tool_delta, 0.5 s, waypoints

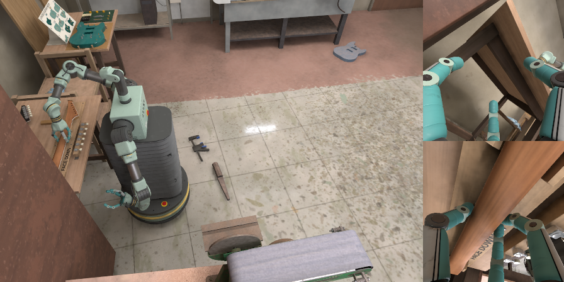R -991 1454 1308, 2 98 -20, 100 -1 5, 39, tips 0 -44 150, 12 16 147, -9 17 150. L -717 1710 1039, -82 -57 -6, 56 -82 11, 104, tips 0 60 146, 52 -30 147, -52 -30 147. Base. Camera 2339, -2 75 66, 100 3 0

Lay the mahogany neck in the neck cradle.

R496501477500500500540t500486497i526508500m468509497 L500500500500500500501t500500500i500500500m500500500 B500500500
